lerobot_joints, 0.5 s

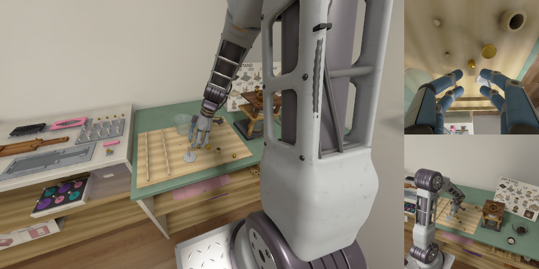R joints 4 23 124 32 39 150, 748 54 861, 0 34 -94, -100 1 0, 31, tips 18 -23 146, 18 23 146, -18 24 147, -18 -23 147. Torso joints 336. Head -18 43. Camera 315 164 1313, 70 -23 -68, -31 -95 0
{"j1.pos": 4.1, "j2.pos": 23.1, "j3.pos": 123.7, "j4.pos": 32.5, "j5.pos": 39.1, "j6.pos": 149.8, "grip.pos": 24, "thumb_x.pos": 18.4, "thumb_y.pos": -23.2, "thumb_z.pos": 146.2, "index_x.pos": 18.4, "index_y.pos": 23.5, "index_z.pos": 146.3, "middle_x.pos": -18.4, "middle_y.pos": 23.5, "middle_z.pos": 146.7, "ring_x.pos": -18.4, "ring_y.pos": -23.5, "ring_z.pos": 146.8, "t1.pos": 335.8, "pan.pos": -18.1, "tilt.pos": 42.7}

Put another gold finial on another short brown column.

{"j1.pos": 4.3, "j2.pos": 26.0, "j3.pos": 124.5, "j4.pos": 35.8, "j5.pos": 36.3, "j6.pos": 145.7, "grip.pos": 25, "thumb_x.pos": 18.4, "thumb_y.pos": -23.3, "thumb_z.pos": 146.1, "index_x.pos": 18.4, "index_y.pos": 24.2, "index_z.pos": 146.3, "middle_x.pos": -18.4, "middle_y.pos": 23.1, "middle_z.pos": 145.9, "ring_x.pos": -18.4, "ring_y.pos": -23.1, "ring_z.pos": 146.0, "t1.pos": 335.8, "pan.pos": -18.3, "tilt.pos": 42.6}
